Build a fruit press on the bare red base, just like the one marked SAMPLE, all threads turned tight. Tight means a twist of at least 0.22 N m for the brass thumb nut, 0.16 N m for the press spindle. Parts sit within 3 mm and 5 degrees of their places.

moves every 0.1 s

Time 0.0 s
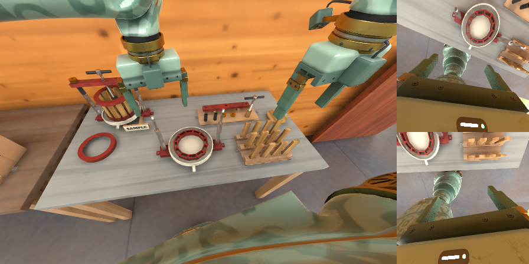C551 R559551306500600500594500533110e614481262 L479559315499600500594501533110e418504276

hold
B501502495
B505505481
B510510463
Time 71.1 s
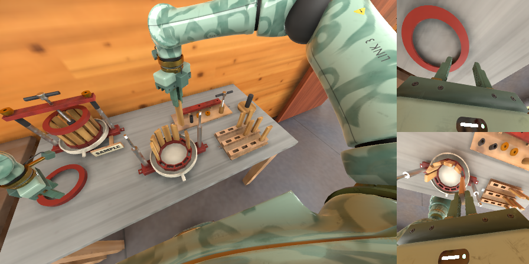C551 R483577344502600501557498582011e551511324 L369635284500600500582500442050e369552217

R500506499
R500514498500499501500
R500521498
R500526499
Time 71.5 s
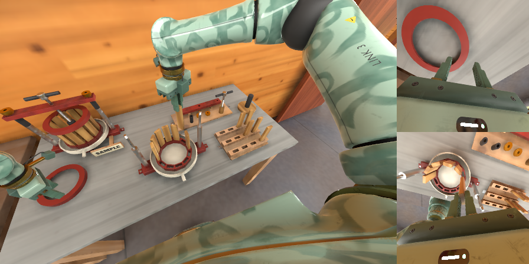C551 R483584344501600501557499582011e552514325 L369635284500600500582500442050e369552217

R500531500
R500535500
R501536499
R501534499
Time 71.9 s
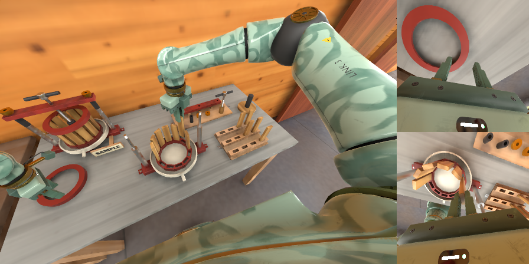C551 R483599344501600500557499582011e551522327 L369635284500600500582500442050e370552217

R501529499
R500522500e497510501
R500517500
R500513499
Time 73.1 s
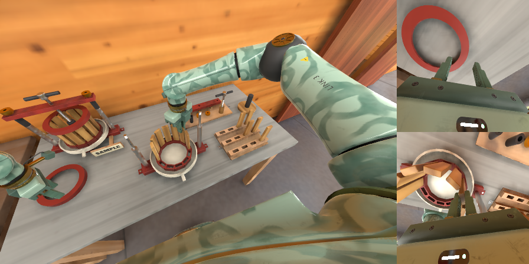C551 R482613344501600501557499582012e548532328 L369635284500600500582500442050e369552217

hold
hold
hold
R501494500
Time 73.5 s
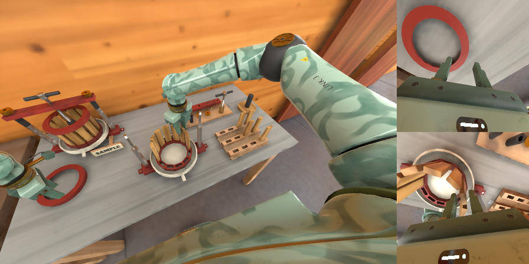C551 R482613343501600500557499582028e548532328 L369635284500600500582500442050e369552217

R501485500
R501474501
R503464502500499500500
R512465510500495500500
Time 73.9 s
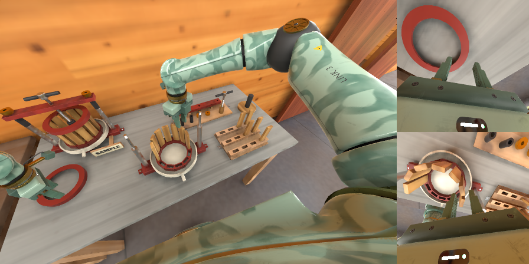C551 R484601344501600501555499583028e550526328 L369635284500600500582500442050e370552217

R526475522500489500500
R538488528500484500500
R546497526500482500500
R549500518500481500500
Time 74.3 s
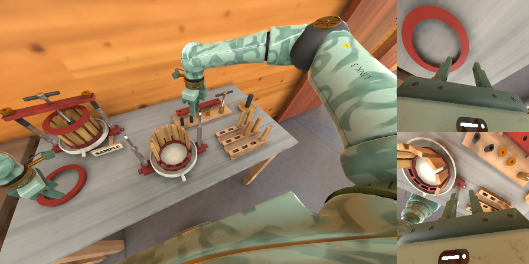C551 R500597355500600501535499594028e563526328 L369635284500600500582500442050e369552217

R551500510500482499500e543503495
R553500504500482499500e545503492
R554501502500482500500e546504489
R553501501500482500500
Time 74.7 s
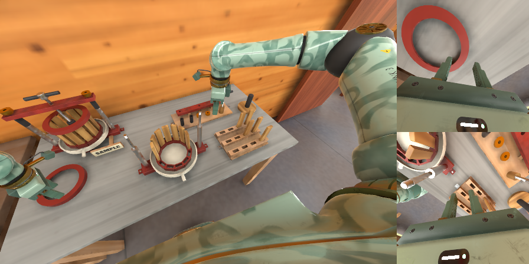C551 R522597358500600500508500600028e583528325 L369635284500600500582500442050e369552217

R554500501500482499500
R554501501500482499500
R553502501500483500500
R551507503500483500500
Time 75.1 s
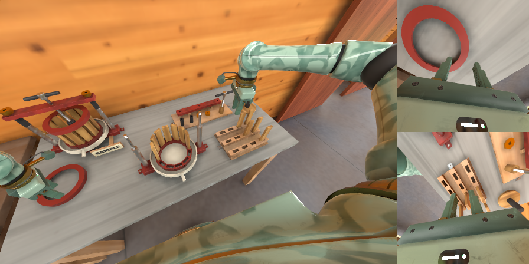C551 R544598359499600501482499598028e601531318 L369635284500600500582500442050e369552217

R549515504500483499500
R544521505500485499500
R537524505500487500500
R528522505500490500500
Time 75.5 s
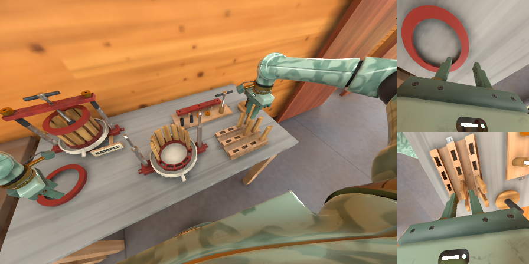C551 R561607362499600500462500592028e611537311 L369635284500600500582500442050e369552217

R520517504500493499500
R512510503500496499500
hold
R501501500
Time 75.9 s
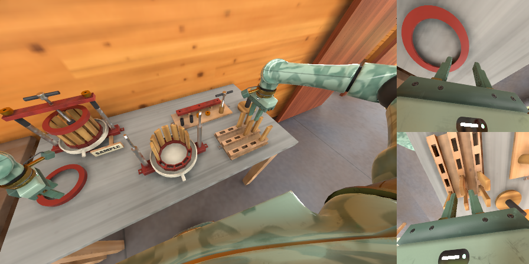C551 R565611363500600500457500590028e612539310 L369635284500600500582500442050e369552217

R500500499501500500500
hold
hold
R499507500
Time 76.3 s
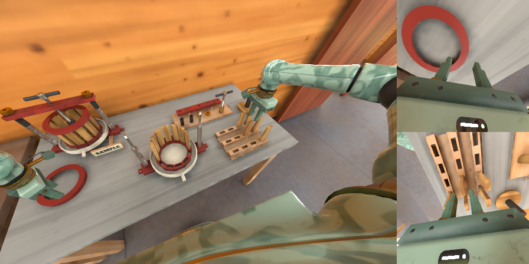C551 R565611363500600500457499590028e612539309 L369635284500600500582500442050e369552217

R499515500
R500522499
R501524499
R500520499
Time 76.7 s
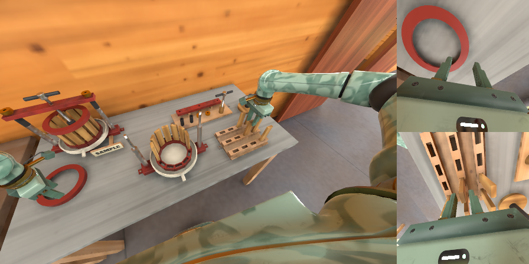C551 R565621363500600500457500590028e611542310 L369635284500600500582500442050e369552217

R500515499e496502504
R500508499e498499502
hold
hold
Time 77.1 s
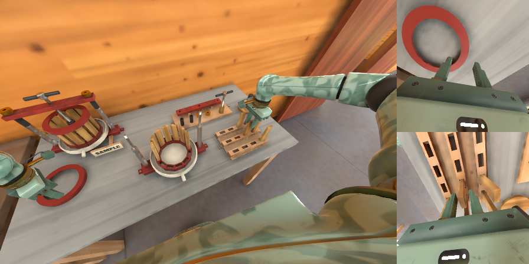C551 R565623363500600500457500590028e610543311 L369635284500600500582500442050e369552217

R501500499500500500472
hold
hold
hold
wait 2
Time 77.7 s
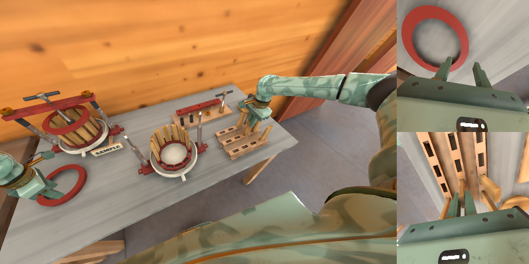C551 R565623363500600500457500590011e610543311 L369635284500600500582500442050e369552217

R500489500
R500477500
R499467499
R497463498500501500500
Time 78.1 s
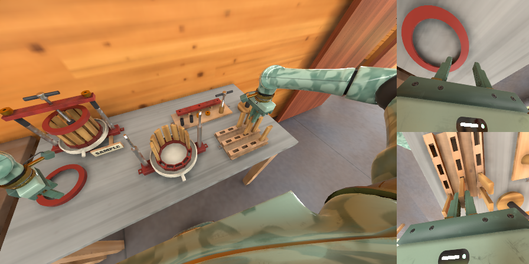C551 R565613362500600501457499590011e612540310 L369635284500600500582500442050e369552217

R489463495500503500500
R479465489499505500500
R468467483499507500500
R460470479499509500500
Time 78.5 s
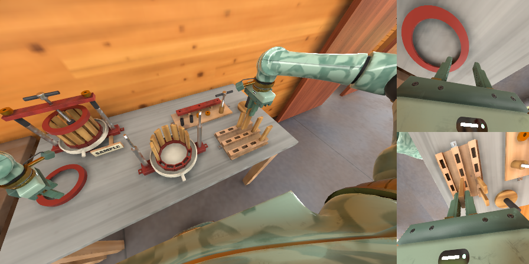C551 R555599357500600501465499594011e612535310 L369635284500600500582500442050e369552217

R456471478499510500500e484481512
R456471477499510500500
R455471477500511500500
R455472476500511500500
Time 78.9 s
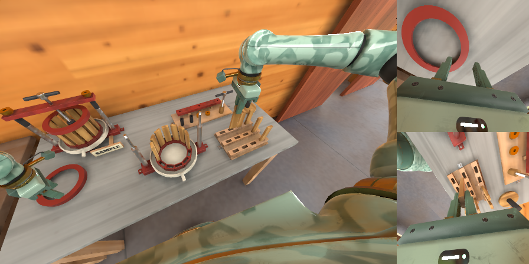C551 R540588348501600501478499598011e604527315 L369635284500600500582500442050e369552217

R456472477499510501500
R455473476499511501500
R453479476499513500500
R451485475500515500500
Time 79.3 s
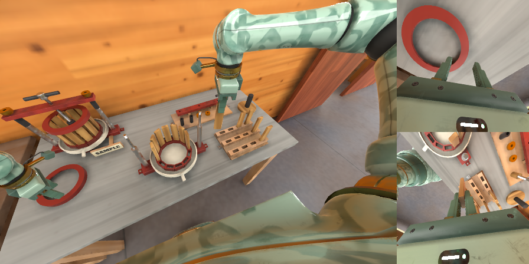C551 R519577337501600501498499600011e591517320 L369635284500600500582500442050e369552217

R450490475500516500500e457478509
R450493475500517501500e454478506
R449496476500517501500e451482504
R448497478500517501500e449484501
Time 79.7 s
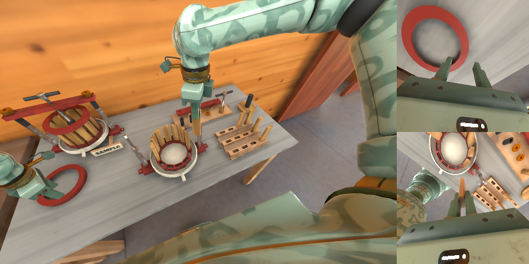C551 R498575326502600501522498597011e571508323 L369635284500600500582500442050e369552217

R447497479499517501500
R447497478500517501500
R448497478500517501500
R449500478500516501500
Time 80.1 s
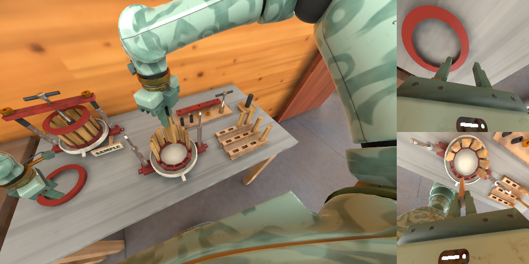C551 R476575317502600501546498589011e548503320 L369635284500600500582500442050e369552217

R456513482500514501500
R467528487500511501500
R482541494
R492548499
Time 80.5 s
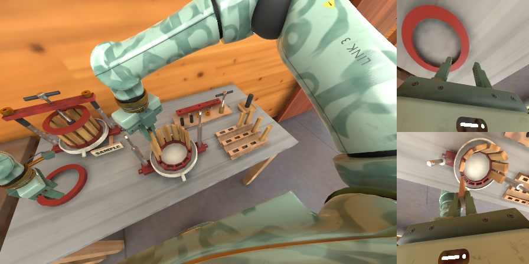C551 R464588312502600501557498582011e532508318 L369635284500600500582500442050e370552217

R497547501
R497544502
R497534503
R497524503
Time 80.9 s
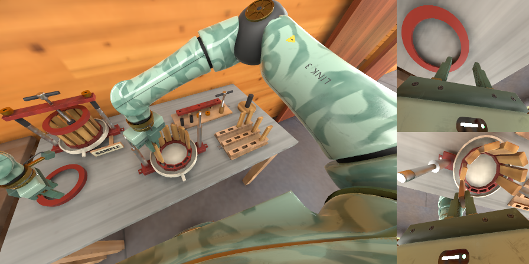C551 R463604313502600501557499582011e528519320 L369635284500600500582500442050e370552217

R499512502
R500504501
hold
hold
R500505499
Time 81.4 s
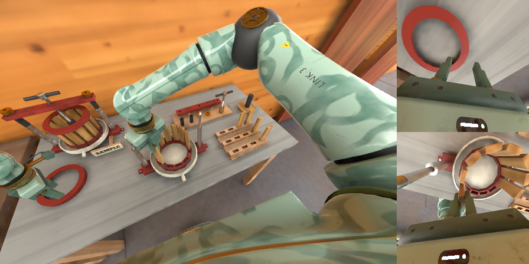C551 R462606314501600501557499582011e528521320 L369635284500600500582500442050e369552217

R501510499e497502499
R501512499e498505500
R500512500e499508501
R500513500e499509501
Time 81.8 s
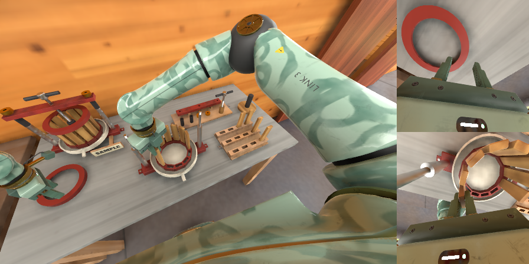C551 R462611313501600501557499582011e526524320 L369635284500600500582500442050e370552217

R500512500e497507500
R500512500
R500511500
R501506500
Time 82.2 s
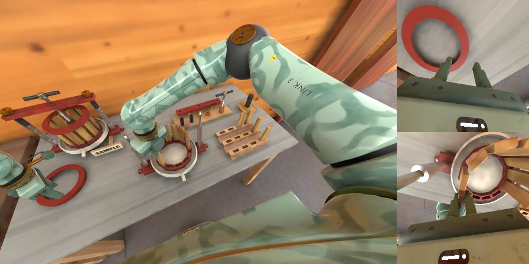C551 R462616313501600501557499582011e525527320 L369635284500600500582500442050e369552217

hold
hold
hold
R500500500500501500517
